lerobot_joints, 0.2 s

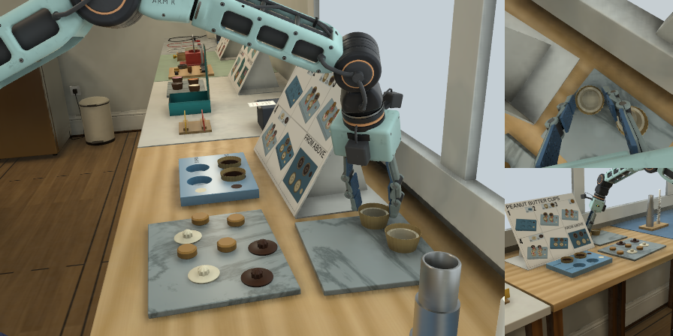R joints 21 58 -8 56 29 56 -69, 714 -227 55, 32 17 -93, 50 -87 1, 56. Torso joints 321. Camera 149 -833 436, 44 82 -36, 87 -49 -5
{"j1.pos": 21.1, "j2.pos": 58.1, "j3.pos": -8.0, "j4.pos": 56.5, "j5.pos": 29.0, "j6.pos": 55.9, "j7.pos": -68.9, "grip.pos": 41, "t1.pos": 320.8}

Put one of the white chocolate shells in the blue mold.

{"j1.pos": 21.2, "j2.pos": 58.1, "j3.pos": -8.0, "j4.pos": 56.4, "j5.pos": 29.0, "j6.pos": 55.9, "j7.pos": -68.9, "grip.pos": 38, "t1.pos": 320.8}
